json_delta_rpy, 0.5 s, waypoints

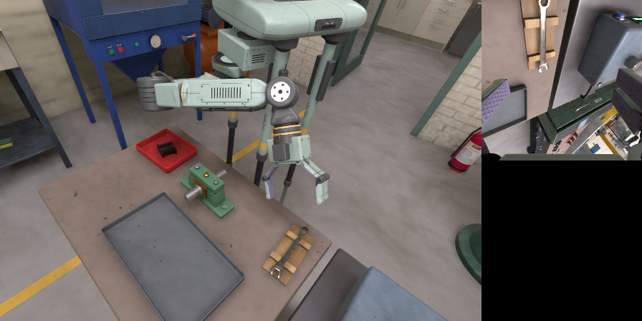R 362 576 160, 15 62 -77, -41 74 53, 120. Base. Camera 689 806 620, -42 -60 -69, -86 51 8

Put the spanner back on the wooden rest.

{"done": true}
